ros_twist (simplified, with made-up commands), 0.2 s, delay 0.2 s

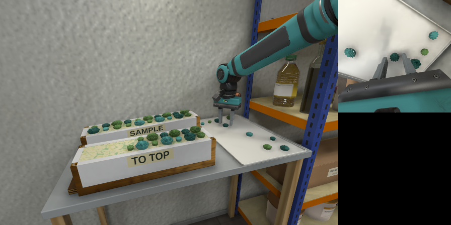R 824 100 27, 0 0 -100, 77 64 0, 39. Camera 184 507 334, 92 -20 -33, -23 -97 -5

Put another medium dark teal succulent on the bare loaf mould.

twist: {linear: {x: -0.001, y: -0.001, z: -0.005}, angular: {x: 0.00, y: 0.00, z: 0.00}}
gripper: {position: 0.032}
